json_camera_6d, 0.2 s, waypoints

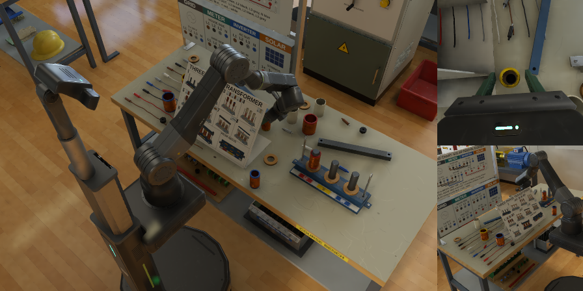R 208 -121 1858, -36 26 89, 66 -61 45, 64. Base. Camera 1437, -5 -63 -77
{"arm": {"position": [0.208, -0.121, 1.858], "rotation": [-0.662, -0.748, -0.050, 0.656, -0.610, 0.446], "gripper": 0.064}, "base": [0.000, 0.000, 0.000]}

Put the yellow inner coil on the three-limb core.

{"arm": {"position": [0.208, -0.121, 1.858], "rotation": [-0.656, -0.754, -0.040, 0.664, -0.601, 0.446], "gripper": 0.028}, "base": [0.000, 0.000, 0.000]}
